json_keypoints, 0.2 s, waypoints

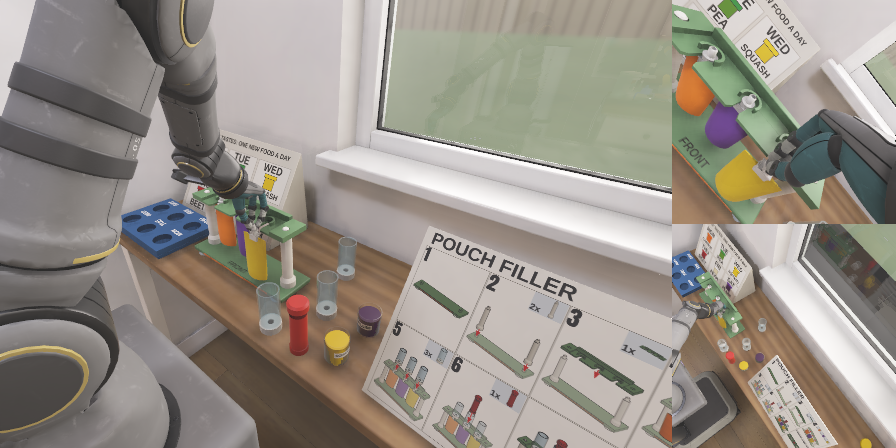R 440 221 175, 3 2 -100, 99 13 3, 1, tips 13 31 104, 18 42 106, 3 46 105. Base. Camera 59 -275 532, 70 51 -51, 61 -79 4
{"arm": {"points": [437.2, 218.7, 295.4, 429.9, 219.5, 175.2, 450.4, 222.1, 175.7], "thumb": [13.4, 30.6, 104.3], "index": [17.8, 42.2, 105.5], "middle": [3.3, 45.6, 105.2]}, "base": [0.0, 0.0, 0.000]}

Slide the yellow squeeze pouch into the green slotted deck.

{"arm": {"points": [440.7, 218.3, 298.0, 434.0, 219.3, 177.7, 453.9, 221.9, 178.3], "thumb": [14.6, 36.9, 102.4], "index": [17.7, 39.7, 104.3], "middle": [3.6, 43.4, 104.2]}}
